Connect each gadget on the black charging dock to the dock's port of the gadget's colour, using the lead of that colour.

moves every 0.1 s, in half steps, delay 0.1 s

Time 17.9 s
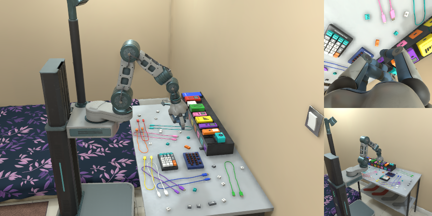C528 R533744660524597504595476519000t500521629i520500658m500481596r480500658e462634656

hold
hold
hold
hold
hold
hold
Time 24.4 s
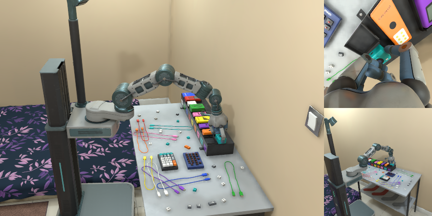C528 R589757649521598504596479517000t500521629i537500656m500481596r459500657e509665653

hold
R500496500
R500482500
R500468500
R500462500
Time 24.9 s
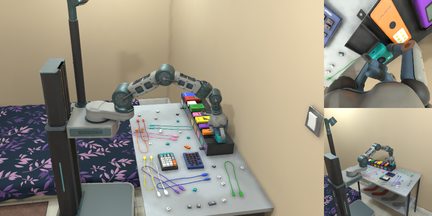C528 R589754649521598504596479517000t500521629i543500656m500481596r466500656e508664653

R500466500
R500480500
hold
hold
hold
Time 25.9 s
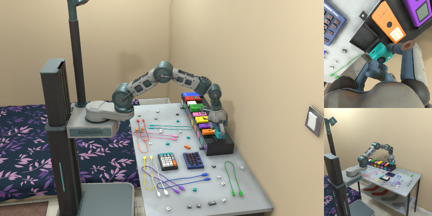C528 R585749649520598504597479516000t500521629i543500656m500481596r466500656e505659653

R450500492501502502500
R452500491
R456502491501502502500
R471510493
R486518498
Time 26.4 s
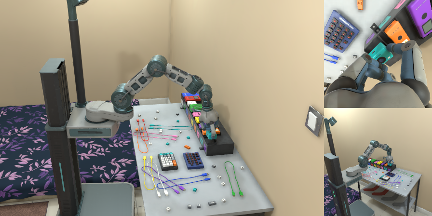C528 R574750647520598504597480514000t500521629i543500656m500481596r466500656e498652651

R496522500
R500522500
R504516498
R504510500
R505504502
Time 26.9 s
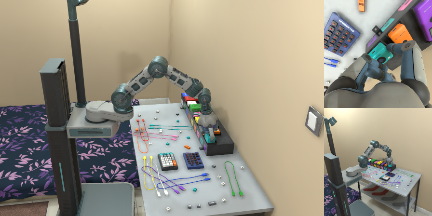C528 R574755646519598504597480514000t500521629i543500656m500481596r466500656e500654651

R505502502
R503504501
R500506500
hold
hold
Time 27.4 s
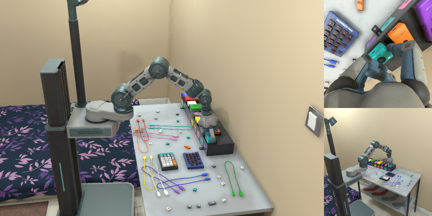C528 R574756647519598504597480514000t500521629i543500656m500481596r466500656e501655651

hold
Ri500500502r488500500
Ri499500503r489500499
Ri498500503
Ri499500501r494500500
Ri500500499r500500501
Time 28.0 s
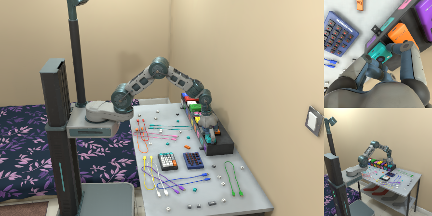C528 R574756647519598504597480514000t500521629i543500659m500481596r456500655e501655651

Ri500500497r502500501
Ri503500497
Ri500500498
Ri499500500
Ri499500501
Rr500500501
hold
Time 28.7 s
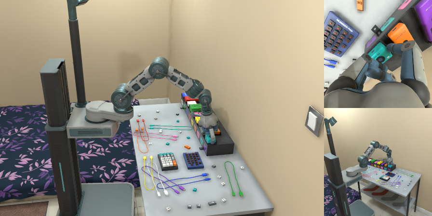C528 R574756647519598504597480514000t500521629i544500657m500481596r457500657e501655651

R500498500
R497482499
R495466498
R488456497
R480454496
R472458495
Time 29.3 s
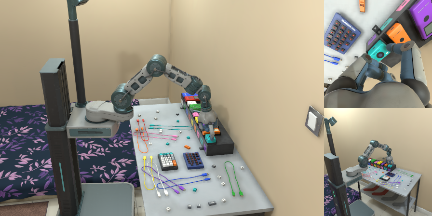C528 R573749646519598504597480514000t500521629i543500657m500481596r457500657e498652651

R469468494
R479482496
hold
hold
hold
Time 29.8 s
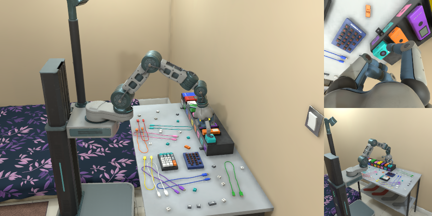C528 R568743645519598504597480514000t500521629i543500657m500481596r457500657e491646651

Ri489500500r511500500
Ri492500502r508500502
Ri492500502r508500502
Ri491500501r509500502
Ri489500500r511500500
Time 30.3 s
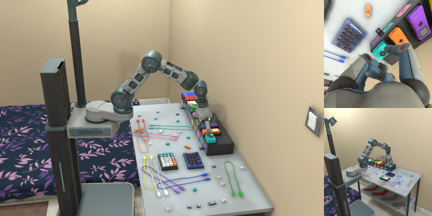C528 R568743645519598504597480514000t500521629i534500659m500481596r466500659e491646651

Ri487500499r512500499
Ri489500498r510500498
hold
Ri497500499
hold
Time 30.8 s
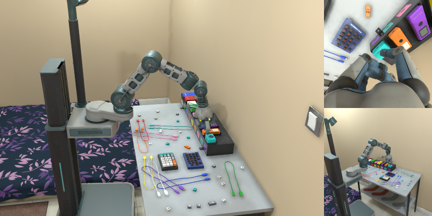C528 R568743645519598504597480514000t500521629i520500658m500481596r479500658e491646651

Rr501500500
hold
R497500497500502500500
R487504482499510498500
R474510461500520496500
R459516439499528494500
R449520426499536492500
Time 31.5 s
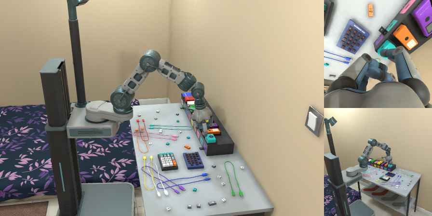C528 R563745638522597501597478502000t500521629i520500658m500481596r480500658e487644648

R444522420500538489500e460484465
R443524418498540490500e462486464
R442524416498540490500e470490472
R446522419496540491500e474492477
R446522419496540491500e479494477
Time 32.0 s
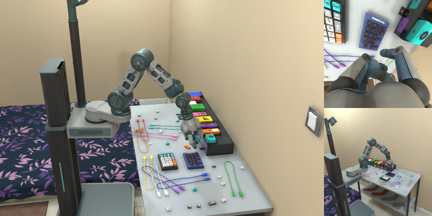C528 R548752616530595490589468468000t500521629i520500658m500481596r480500658e478641640

R443522418496540491500e483496477
R444524420494540492500e487500475
R447524421492540493500e493504475
R446524419492540493500
R446524419493540494500
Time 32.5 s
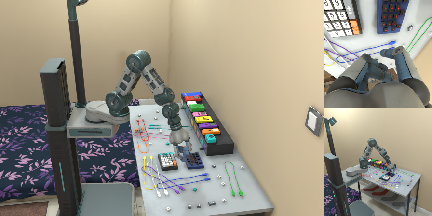C528 R533758594531591474569460440000t500521629i520500658m500481596r480500658e475641633

R446522419493540494500
R446522419490540493500
R446524419491540495500
R448524423491540495500
R451522426491538495500
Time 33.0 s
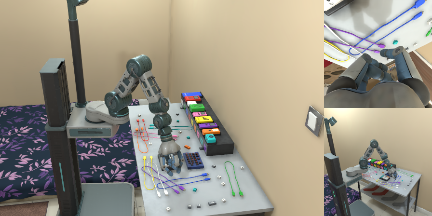C528 R519764572522588457541452422000t500521629i520500658m500481596r480500658e477645624

R456520432490534498500
R466514445493526499500
R476510462495518498500
R487504482497510499500
R496502495498504501500
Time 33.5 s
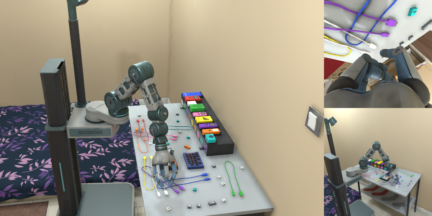C528 R510768559514585449522447418000t500521629i520500658m500481596r480500658e479649618

hold
hold
hold
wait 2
R502518504500496500500
R501538508500492500500
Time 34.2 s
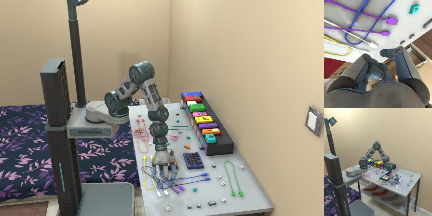C528 R510768559514585449522447418000t500521629i520500658m500481596r480500658e480649619

R501542508500492500500
R501534506500494500500
R502524504
R500518500
R500512500
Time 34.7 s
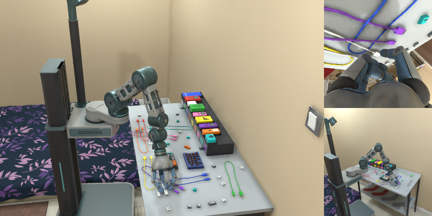C528 R511777561516585449527447420000t500521629i520500658m500481596r480500658e484655615

hold
hold
hold
Ri485500494r515500494
Ri481500490r519500490
Ri482500490r518500490
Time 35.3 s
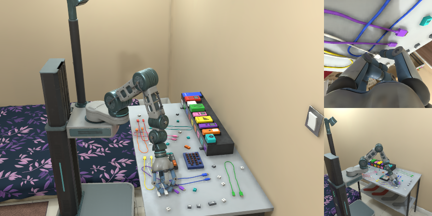C528 R511778560516585449527447420000t500521629i511500654m500481596r489500654e485656614

Ri483500489r517500489
Ri483500488r517500488
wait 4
R489488496500504500500
R477478493500508500500
R461482487500508500500
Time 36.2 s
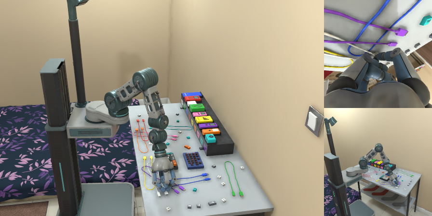C528 R509776560515585449525447419000t500521629i509500653m500481596r491500653e483654615

R453494484502508499500
R455500483502508499500
R464500488500508500500
R488500497
R511500504
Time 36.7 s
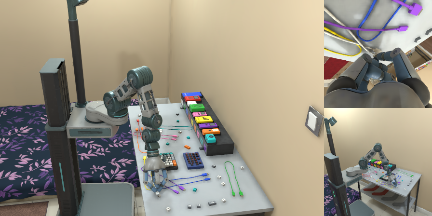C528 R499775557512585449519447417000t500521629i509500653m500481596r491500653e478652612

R519504507
R516506506
hold
hold
R500500500
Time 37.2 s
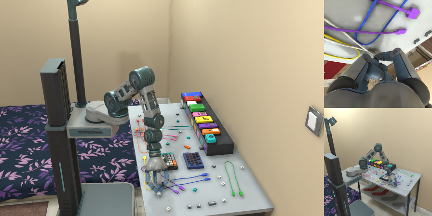C528 R502776558512585448519447417000t500521629i509500653m500481596r491500653e480654613

hold
Ri503500499r497500499
Ri508500500r492500500
Ri508500500r492500500
Ri510500501r490500501
Ri508500503r492500503
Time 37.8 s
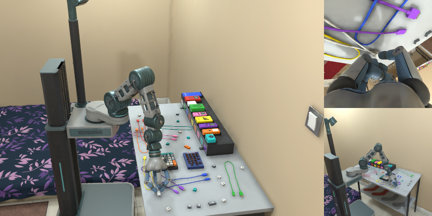C528 R502776558512585448519447417000t500521629i516500652m500481596r484500652e480654613

Ri504500504r495500504
Ri500500503r500500503
Ri499500503r501500503
hold
hold
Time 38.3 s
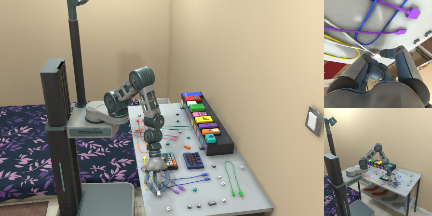C528 R502776558512585448519447417000t500521629i520500657m500481596r480500657e480654613

hold
R500504504500504500500
R500508509500506500500
R500510509500506500500
R499510507500506500500
hold
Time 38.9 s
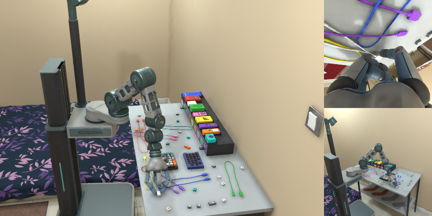C528 R502778559510585448516447417000t500521629i520500657m500481596r480500657e483655613

hold
hold
Ri492500500r508500500
hold
Ri492500500r509500500
Ri491500499r509500499
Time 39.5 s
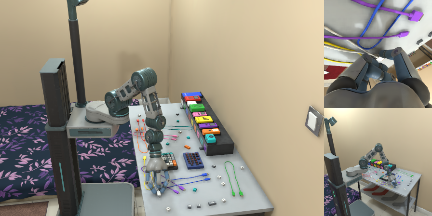C528 R502778559509585448515447416000t500521629i516500658m500481596r484500658e483655614

Ri491500499r509500499
Ri491500499r509500499
Ri489500497r512500496
R500504500i485500494r517500493
Ri481500490r518500491
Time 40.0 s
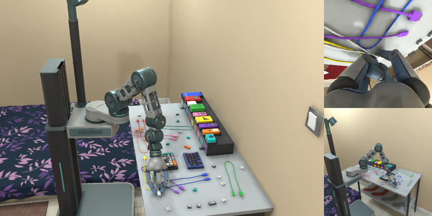C528 R502777560509585448515447417000t500521629i515500661m500481596r485500661e483655614

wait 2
R503486497
R508470490500498500500
R518470472500490500500
R529478458500480500500
R539486450500478500500
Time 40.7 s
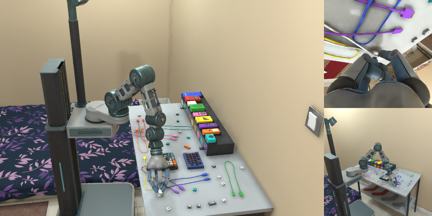C528 R504773557511585448517447417000t500521629i515500661m500481596r485500661e480652614

R544488452500478500500
R550490460500478500500
R555492466500478500500
R559492475500480500500
R562494483500482500500
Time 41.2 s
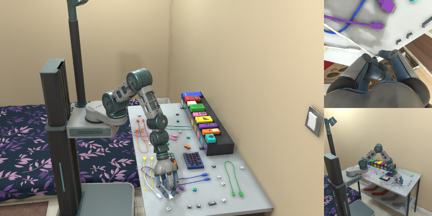C528 R518770545521585452536447423000t500521629i515500661m500481596r485500661e478656608

R564492491499482498500
R564492495499482498500
R562488505499482498500
R561488519500480500500
R555484530500478500500
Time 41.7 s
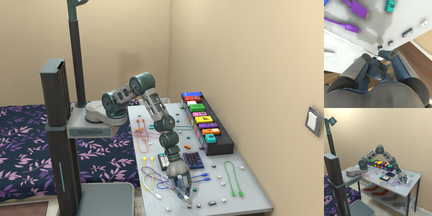C528 R535768544530585456548447430000t500521629i515500661m500481596r485500661e482659608

R550484539500480500500
R544482544499482498500
R543482546499480498500
R537484543500482500500
R529488535500486500500
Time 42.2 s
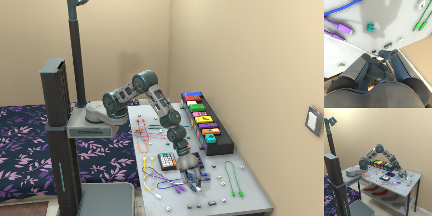C528 R548763555537585462560447440000t500521629i515500661m500481596r485500661e485657613

R519492522502492499500
hold
hold
hold
hold
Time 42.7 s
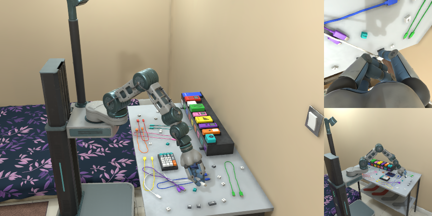C528 R551762559539585465563447443000t500521629i515500661m500481596r485500661e485656614

hold
hold
hold
R488506483498510501500
R474512468498520501500
R465516461500526500500
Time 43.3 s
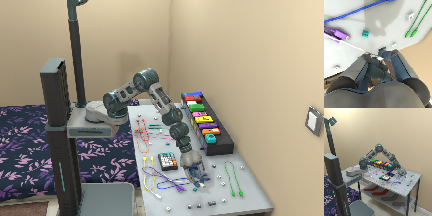C528 R549763555536585461559447439000t500521629i515500661m500481596r485500661e485657613

R460516459500528500500
R453516460498530501500
R453518464498532501500
R449518470500532500500
R448518473500532500500
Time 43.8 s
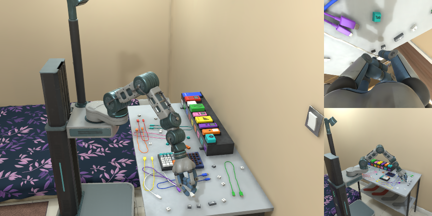C528 R536768545524585453540447425000t500521629i515500661m500481596r485500661e486660611

R444516477500532500500
R445516481500532500500
R451514485500528500500
R462512489498522501500
R478506495498512501500
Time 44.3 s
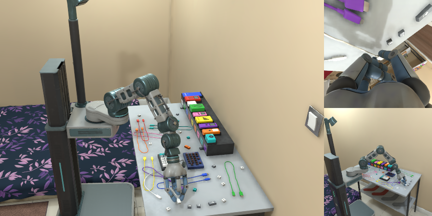C528 R522772540512585448519447417000t500521629i515500661m500481596r485500661e486662609

R493502499
hold
hold
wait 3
R505512502500494500500
R511522504502486499500
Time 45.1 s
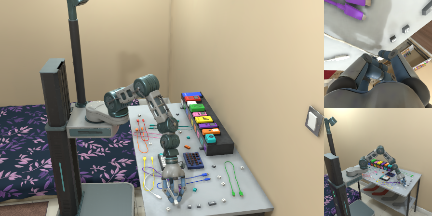C528 R522772540511584447518446417000t500521629i515500661m500481596r485500661e486662609

R511524504502488499500
R506518504500492500500
R503514503
R501512502
R500508500
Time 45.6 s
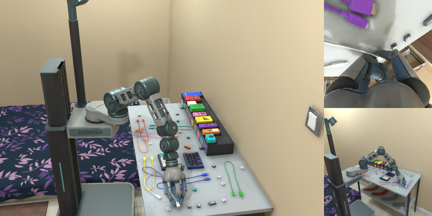C528 R524777541515585449524447419000t500521629i515500661m500481596r485500661e487665607

hold
hold
Ri504500500r496500500
Ri506500500r494500500
Ri507500500r492500500
Ri507500501r492500501
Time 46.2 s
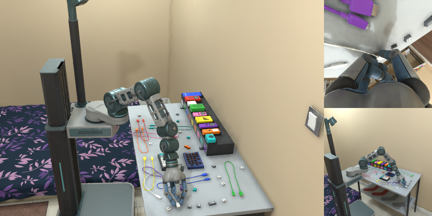C528 R524778541515584448524446419000t500521629i517500660m500481596r483500660e487665607

Ri506500502r493500502
Ri503500503r498500503
hold
hold
hold
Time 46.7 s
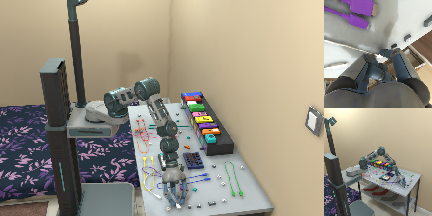C528 R524778541515584448524446419000t500521629i520500662m500481596r481500662e487665607

Ri495500498r504500498
Ri493500497r506500497
Ri491500496r508500497
R498502501i492500497r507500498
R499482503
R500462504i497500499r504500499
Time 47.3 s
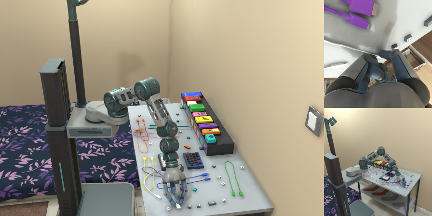C528 R524778541515585449524447419000t500521629i514500660m500481596r485500661e486664607

R501450517500492500500i502500501r499500500
R503452536500482500500i507500501r494500500
R507464558502474499500i508500500r491500500
R507478574503468501500i508500500r491500500
R509494577501468502500i504500499r495500499
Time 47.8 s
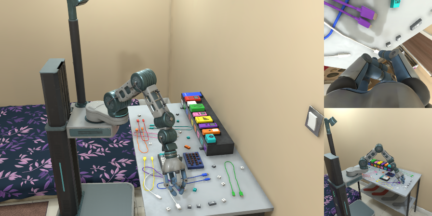C528 R525767550522585452535447423000t500521629i517500659m500481596r483500660e481653614

R508506571500470500500i502500499r499500498
R507510554502476499500i500500498
R503508536502484499500
R502506519
R501502506500498500500
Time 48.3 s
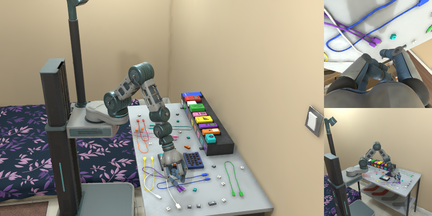C528 R527768565532585458551447432000t500521629i520500657m500481596r481500658e480650618

hold
hold
hold
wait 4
R506514484500504500500
R510526469500510500500
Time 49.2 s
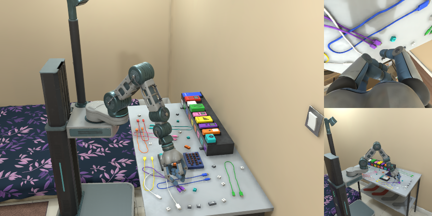C528 R527768565532585458551447432000t500521629i520500657m500481596r481500658e481651617

R513532466500512500500
R511530471498510501500
R508526483
R503522492500502500500
R500520500
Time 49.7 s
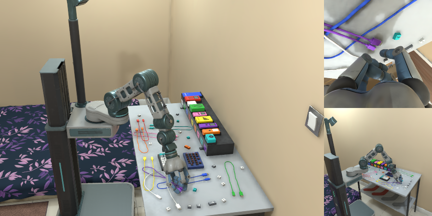C528 R529776558528585455546447429000t500521629i520500657m500481596r481500658e486658612

R499518503
R500510509
R498504516r499500500
R499504522i501500501r498500500
R500504524
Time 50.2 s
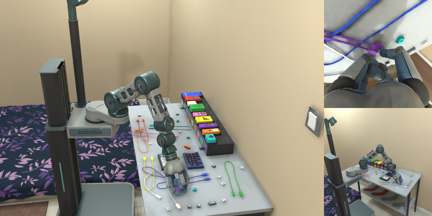C528 R529778560528585455546447429000t500521629i519500657m500481596r481500657e487659613

R495502524i502500501r498500500
R488502523i503500501
R488500521i504500502r499500501
R488498517i504500502r500500501
R493498510r501500500
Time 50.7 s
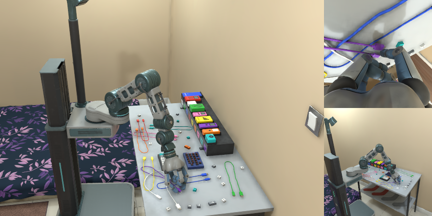C528 R527778565528585455546447429000t500521629i521500658m500481596r478500658e487657616

Ri502500500
Ri499500498
Ri497500497
Ri494500496
Ri486500495r515500494
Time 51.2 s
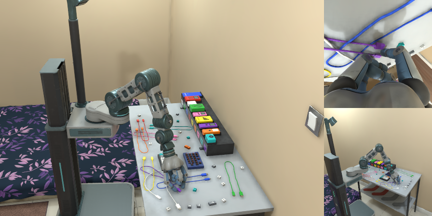C528 R527778566528585456546447428000t500521629i521500657m500481596r479500658e487657616

Ri482500490r519500490
Ri482500490r518500490
Ri483500488r517500488
Ri484500488r517500488
Ri484500488
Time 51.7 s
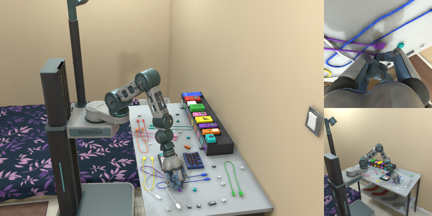C528 R527778566528585456546447428000t500521629i508500651m500481596r492500652e487657616

hold
hold
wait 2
R496482500
R490468498500504500500
R472472491500514500500
